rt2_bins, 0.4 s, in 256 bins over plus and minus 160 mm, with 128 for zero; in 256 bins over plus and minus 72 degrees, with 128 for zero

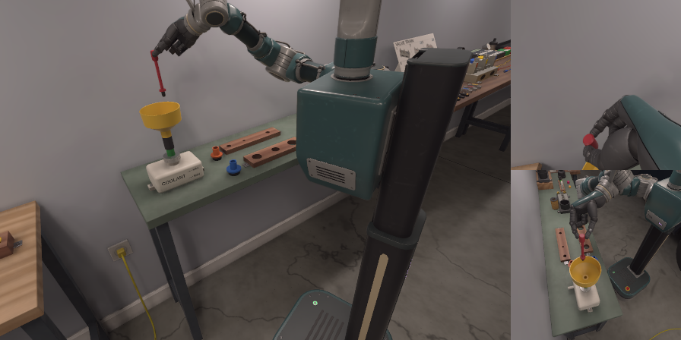R 611 49 1251, 48 65 -59, 79 -61 -3, 5, tips 16 32 124, 16 59 125, 7 45 62, -10 43 56, -22 41 51. Base. Camera -144 574 1389, 53 -66 -54, -80 -59 -6

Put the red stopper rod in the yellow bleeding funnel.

0 131 145 71 129 128 131 255 128 128 128 128 128 128 128 128 128 128 128 128 128 128 128 128 128 128
